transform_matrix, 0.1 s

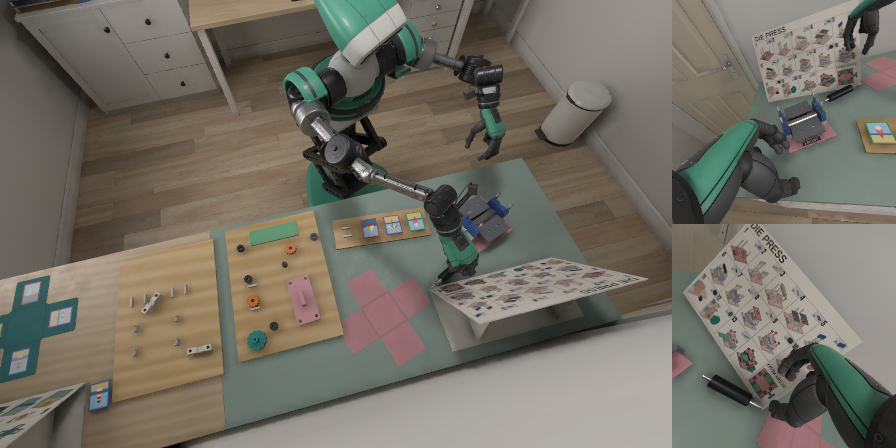R 782 -199 175, 4 0 -100, 100 1 4, 40, tips 15 19 124, 24 75 126, 6 74 125, -10 40 66, -22 39 59. L 554 122 173, -1 -31 -95, -100 0 1, 43, tips 15 -17 125, 24 -76 125, 6 -76 126, -10 -40 66, -21 -39 59. Base. Camera 839 -612 1021, -37 23 -90, 59 81 -4
right matrix: -0.011 0.999 0.039 0.782 1.000 0.011 -0.002 -0.199 -0.002 0.039 -0.999 0.175; gripper: 0.040; thumb: 0.015 0.019 0.124; index: 0.024 0.075 0.126; middle: 0.006 0.074 0.125; ring: -0.010 0.040 0.066; little: -0.022 0.039 0.059
left matrix: 0.002 -1.000 -0.008 0.554 -0.952 0.001 -0.306 0.122 0.306 0.008 -0.952 0.173; gripper: 0.043; thumb: 0.015 -0.017 0.125; index: 0.024 -0.076 0.125; middle: 0.006 -0.076 0.126; ring: -0.010 -0.040 0.066; little: -0.021 -0.039 0.059
base: 0.000 0.000 0.000

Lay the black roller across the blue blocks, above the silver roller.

right matrix: -0.011 0.999 0.040 0.781 1.000 0.011 -0.005 -0.196 -0.006 0.040 -0.999 0.176; thumb: 0.014 0.019 0.124; little: -0.022 0.039 0.060
left matrix: 0.002 -1.000 -0.008 0.554 -0.951 0.001 -0.309 0.125 0.309 0.008 -0.951 0.173; index: 0.024 -0.076 0.126; ring: -0.010 -0.040 0.067
base: -0.001 0.017 0.019
